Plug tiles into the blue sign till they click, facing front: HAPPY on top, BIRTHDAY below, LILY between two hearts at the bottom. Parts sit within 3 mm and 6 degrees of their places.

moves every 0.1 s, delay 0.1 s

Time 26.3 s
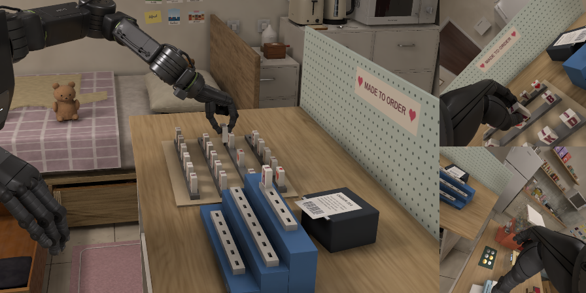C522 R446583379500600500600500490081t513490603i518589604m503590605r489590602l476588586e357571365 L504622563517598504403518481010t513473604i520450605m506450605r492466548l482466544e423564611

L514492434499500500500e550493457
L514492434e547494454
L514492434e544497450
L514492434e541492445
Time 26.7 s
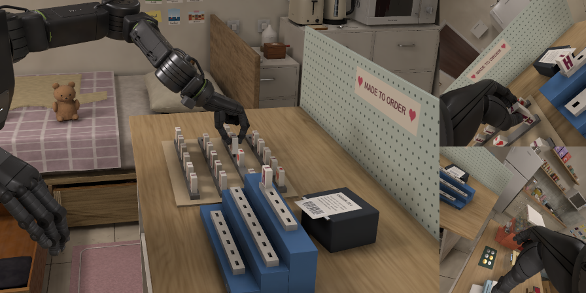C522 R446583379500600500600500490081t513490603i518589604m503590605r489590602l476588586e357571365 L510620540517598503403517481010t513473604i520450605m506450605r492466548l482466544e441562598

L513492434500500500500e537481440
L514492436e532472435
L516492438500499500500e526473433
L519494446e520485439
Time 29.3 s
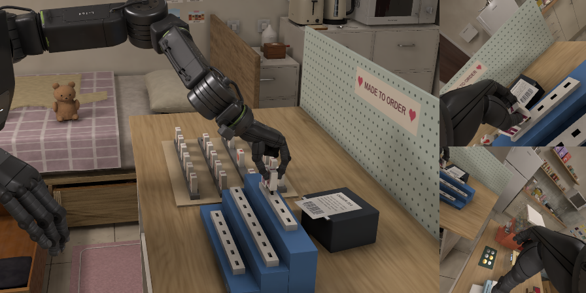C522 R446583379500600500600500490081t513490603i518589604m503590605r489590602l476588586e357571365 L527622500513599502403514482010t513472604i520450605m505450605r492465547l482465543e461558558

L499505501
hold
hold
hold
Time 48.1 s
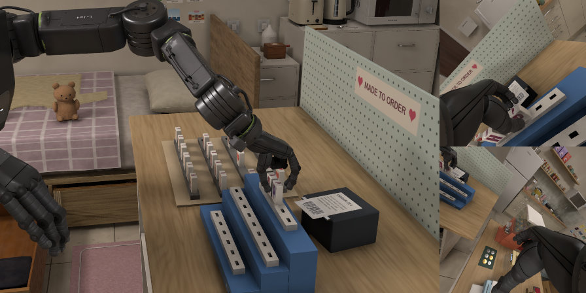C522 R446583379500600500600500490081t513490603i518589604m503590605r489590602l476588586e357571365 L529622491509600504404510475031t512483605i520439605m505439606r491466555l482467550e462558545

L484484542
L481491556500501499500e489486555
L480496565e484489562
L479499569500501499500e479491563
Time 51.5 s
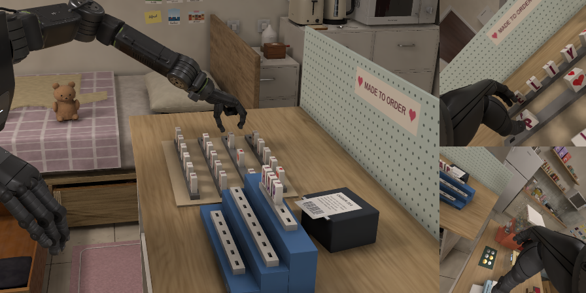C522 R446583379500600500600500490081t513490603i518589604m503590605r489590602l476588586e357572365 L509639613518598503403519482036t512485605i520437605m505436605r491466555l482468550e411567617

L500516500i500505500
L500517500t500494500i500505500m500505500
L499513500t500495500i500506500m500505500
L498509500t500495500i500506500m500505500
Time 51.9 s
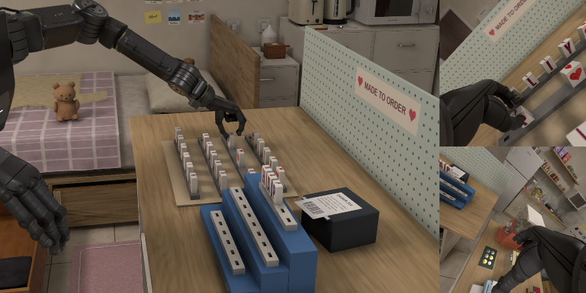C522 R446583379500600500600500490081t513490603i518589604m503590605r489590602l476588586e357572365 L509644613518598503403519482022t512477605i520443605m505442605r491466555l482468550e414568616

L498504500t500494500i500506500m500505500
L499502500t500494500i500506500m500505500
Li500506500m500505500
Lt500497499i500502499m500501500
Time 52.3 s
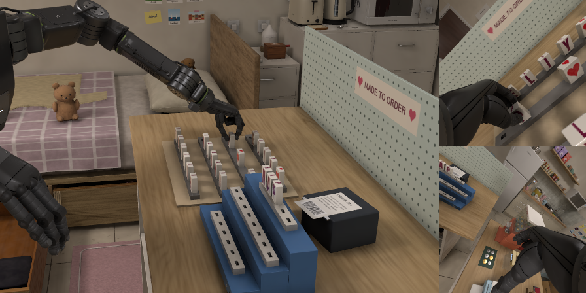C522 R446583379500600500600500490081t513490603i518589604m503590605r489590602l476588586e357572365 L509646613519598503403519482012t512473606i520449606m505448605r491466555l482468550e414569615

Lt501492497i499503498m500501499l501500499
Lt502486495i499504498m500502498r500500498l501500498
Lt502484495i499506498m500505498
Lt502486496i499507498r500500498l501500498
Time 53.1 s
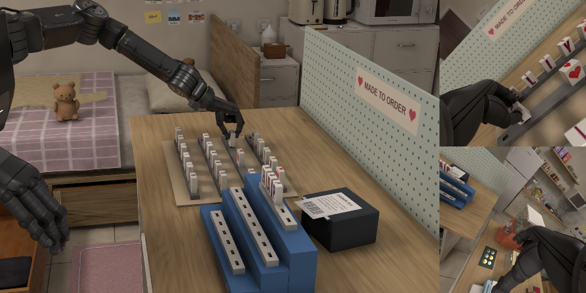C522 R446583379500600500600500490081t513490603i518589604m503590605r489590602l476588586e357572365 L509644613518598503403519482010t512471605i521449606m505448605r491466552l483467547e414569616

L499459486r500500498l500500498
L500460473
L501467459
L502475446t502487495r500499498l500499499
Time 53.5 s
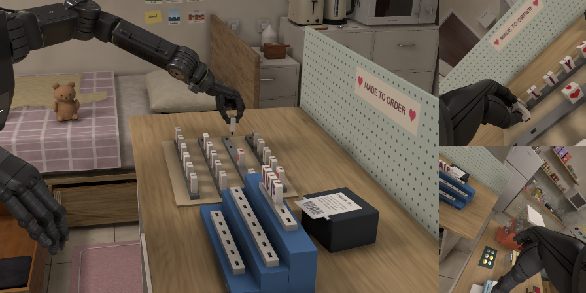C522 R446583379500600500600500490081t513490603i518589604m503590605r489590602l476588586e357572365 L509631607519598503403519482010t512471605i521449606m506448605r492466550l482467545e410566617

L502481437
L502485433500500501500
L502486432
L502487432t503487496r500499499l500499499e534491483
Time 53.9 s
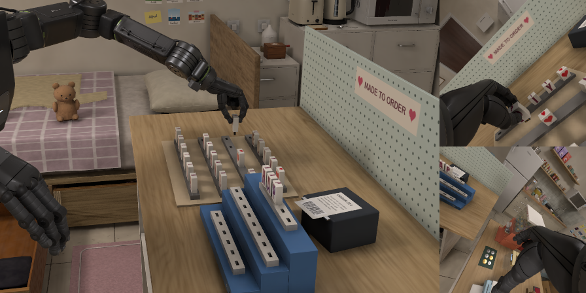C522 R446583379500600500600500490081t513490603i518589604m503590605r489590602l476588586e357572365 L511624586518598504403518482010t512471604i521449606m506448605r492465549l482466544e414565615

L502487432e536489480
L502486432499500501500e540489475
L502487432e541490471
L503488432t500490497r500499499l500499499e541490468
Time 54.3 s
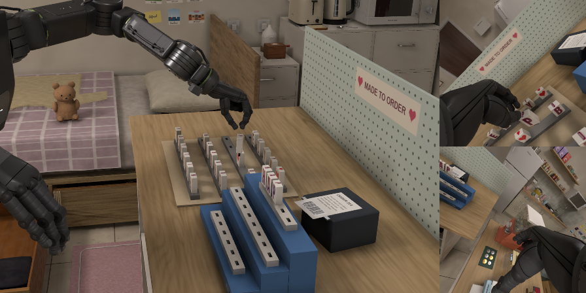C522 R446583379500600500600500490081t513490603i518589604m503590605r489590602l476588586e357571365 L512620563517598503403517481000t514463602i520454604m505452604r492465548l482466543e426562609

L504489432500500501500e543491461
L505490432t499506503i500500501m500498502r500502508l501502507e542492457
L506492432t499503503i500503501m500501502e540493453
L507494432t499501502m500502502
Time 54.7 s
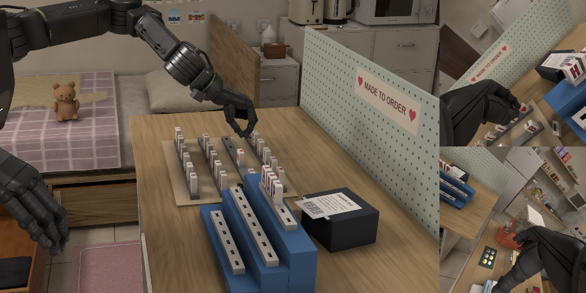C522 R446583379500600500600500490081t513490603i518589604m503590605r489590602l476588586e357571365 L514616539516599503403516481000t513463603i520453605m505452604r492466551l482466546e441559597

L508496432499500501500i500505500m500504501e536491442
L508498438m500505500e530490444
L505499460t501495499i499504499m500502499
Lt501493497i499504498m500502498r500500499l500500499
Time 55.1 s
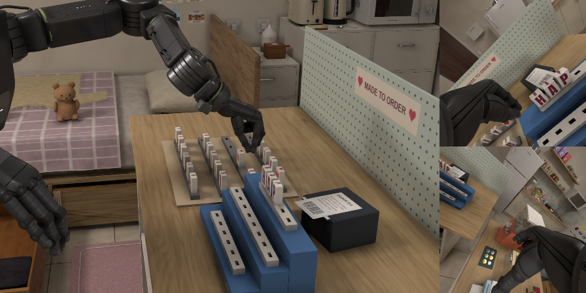C522 R446583379500600500600500490081t513490603i518589604m503590605r489590602l476588586e357571365 L517615517515599503403515481000t512464605i520457606m505456606r492466556l482467550e453556579

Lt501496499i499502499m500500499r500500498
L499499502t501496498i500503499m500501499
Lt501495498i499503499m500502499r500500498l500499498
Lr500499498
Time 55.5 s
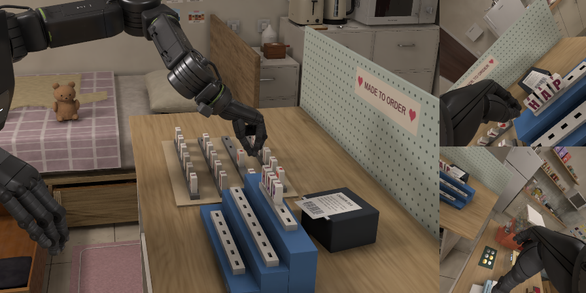C522 R446583379500600500600500490081t513490603i518589604m503590605r489590602l476588586e357571365 L517615514515599503403515481000t512463604i520457606m505455605r492466554l482467549e455555575

Lr500500498
Lt500501500i500496501m499504497r500500499
Lt500516503i500480503m499510487
Lt499529503i497464502m499511473r500500502l500501501
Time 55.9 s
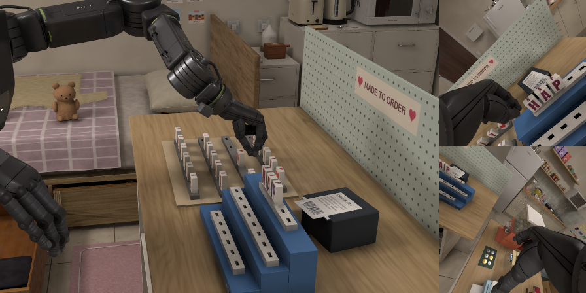C522 R446583379500600500600500490081t513490603i518589604m503590605r489590602l476588586e357571365 L517615514515599503403515481000t512464604i520456606m505456604r492466552l482466547e455555575

Lt498541499i494461498m500505464l500500501
Lt501532497i493472495m501499471
Lt501522496i495485496r500500502l500500501
Ll500500501
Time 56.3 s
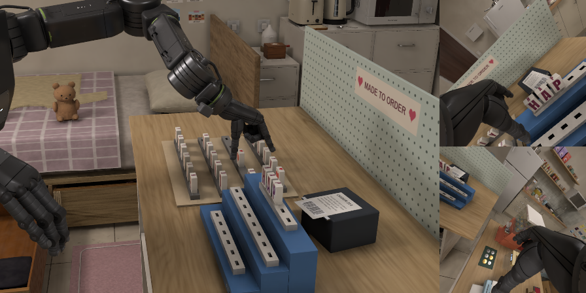C522 R446583379500600500600500490081t513490603i518589604m503590605r489590602l476588586e357571365 L517615514515599503403515481050t512503605i514417606m505464566r492466554l482467548e455555575

hold
Lm500500499
L499500502t500497501i499503501l501500501
L497505508500500501500t500491501i499509501
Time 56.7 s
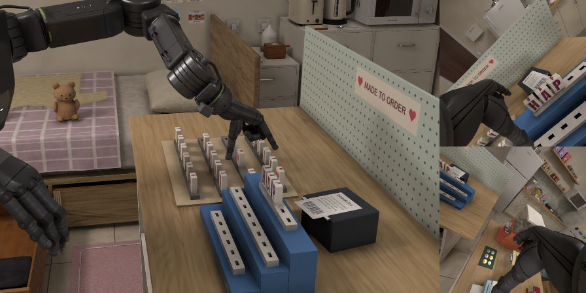C522 R446583379500600500600500490081t513490603i518589604m503590605r489590602l476588586e357571365 L517615514515599503403515481060t512510603i513411604m505464563r492466555l482467549e455555575

L494510515499499503500t501489501i500512501
L492517525499499505500t500489500i500511500
L490522532499498506500t500496501i500503501
L488527538498498508500t499500500i500502500
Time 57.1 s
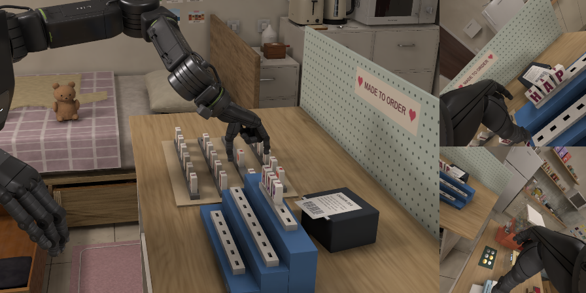C522 R446583379500600500600500490081t513490603i518589604m503590605r489590602l476588586e357571365 L516619519511599502403511480041t513498605i513424605m505464562r492466555l482467550e454556578

L487531540498498508500t500499500e486511526
L488536536498499508500t500494500i500507500m500500499e488512521
L490540529499499506500t501489500i501510500m500500497r500500498l500500498e492516514
L494542518t500499500i500499500m500499500r499500500l500501500e498518504
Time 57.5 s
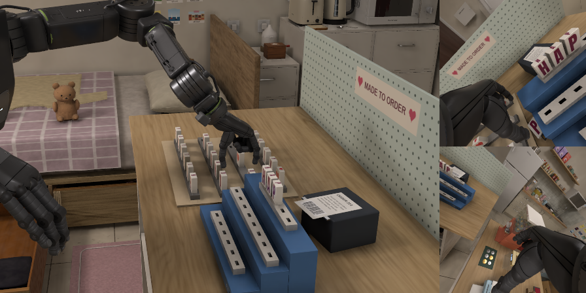C522 R446583379500600500600500490081t513490603i518589604m503590605r489590602l476588586e357571365 L511631532502600500402502478037t513495605i512428606m505464562r492466555l482467550e449560587

L497539509t500500499i500500499m500500501r499500500
L498533503t500505499i500494499r500500501l500500501
L499525501i500497500
L498515500t500502500
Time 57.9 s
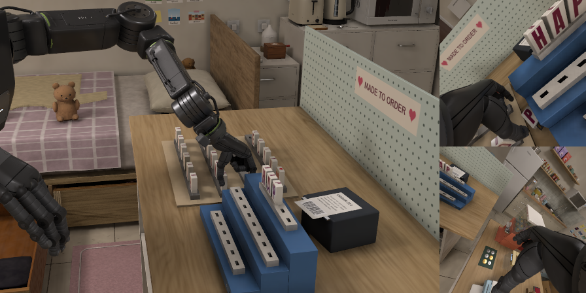C522 R446583379500600500600500490081t513490603i518589604m503590605r489590602l476588586e357571365 L510644535500600500403500478036t513494604i513428605m505464562r491466555l482467550e449566587

hold
hold
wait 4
L499499502
hold
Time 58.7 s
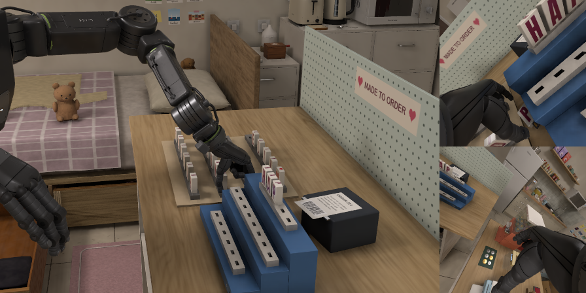C522 R446583379500600500600500490081t513490603i518589604m503590605r489590602l476588586e357571365 L510646535500600500403500478038t513496604i513425605m505464562r492466555l482467550e449569587

hold
hold
L500507501
L500513500
L500518500
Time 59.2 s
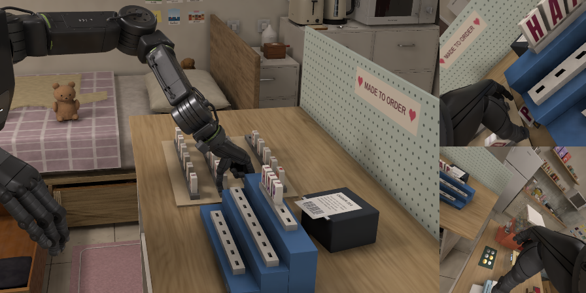C522 R446583379500600500600500490081t513490603i518589604m503590605r489590602l476588586e357571365 L510647535500600500403500478038t513496604i513425605m505464562r492466555l482467550e449569587

L500519499
L499518500
L499515500
L499510501
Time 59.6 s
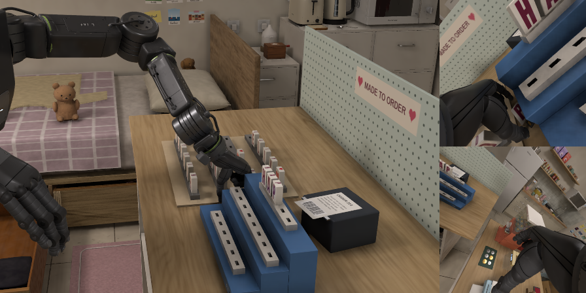C522 R446583379500600500600500490081t513490603i518589604m503590605r489590602l476588586e357571365 L511653535500600500403500478038t513496605i513425605m505464562r492466555l482467550e450573585

hold
hold
hold
hold
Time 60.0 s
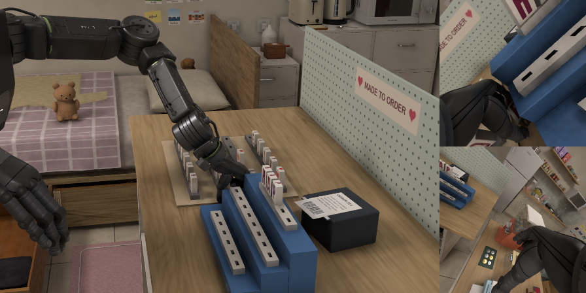C522 R446583379500600500600500490081t513490603i518589604m503590605r489590602l476588586e357571365 L511656535500600500403500478038t513496605i513425605m505464562r492466555l482467550e450574584

Lt500495500i500504500
hold
Li500504500
Lt500496500i500504500
Lt500496500i500505500
hold
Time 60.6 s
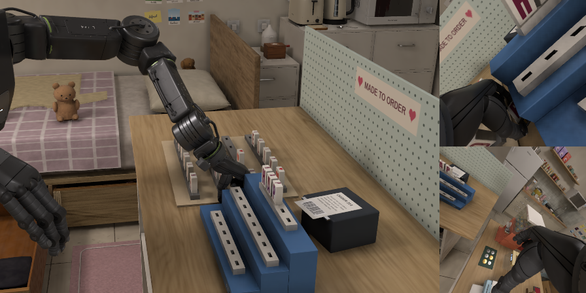C522 R446583379500600500600500490081t513490603i518589604m503590605r489590602l476588586e357571365 L511656535500600500403500478031t513491605i513430606m505464562r492466555l482467550e450574584

Lt500496500i500505500
Lt500496500i500505500
Li500502500
Li500504499
Lt501492499i501508499m500500498r500500498l500500498
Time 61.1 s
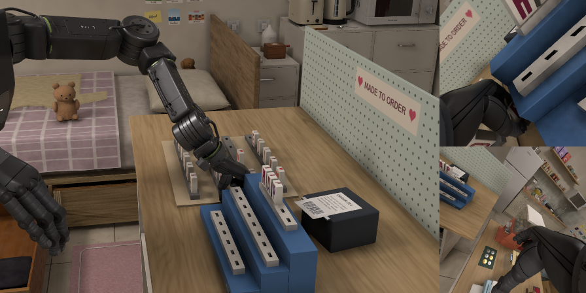C522 R446583379500600500600500490081t513490603i518589604m503590605r489590602l476588586e357571365 L511656535500600500403500478026t513487605i513435606m505464562r492466555l482467550e450574584

Li501509499m500500497
Lt500490499i501510499r500500497l501500498
Lm500500497l501500498
Lm500500497r500500498
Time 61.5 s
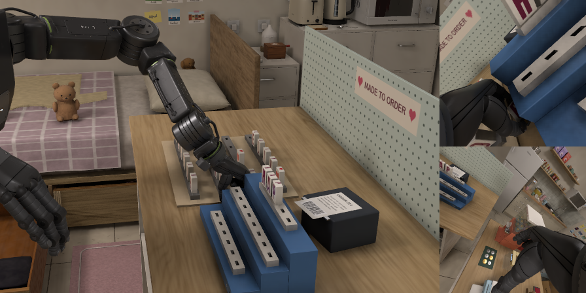C522 R446583379500600500600500490081t513490603i518589604m503590605r489590602l476588586e357571365 L511656535500600500403500478024t513487605i513436605m505464560r492466553l482467548e450574584

Lr500500498l500500498
Lm500500497r500500498l500500498
hold
L499498501t501490498m500500497r500500498l500500498
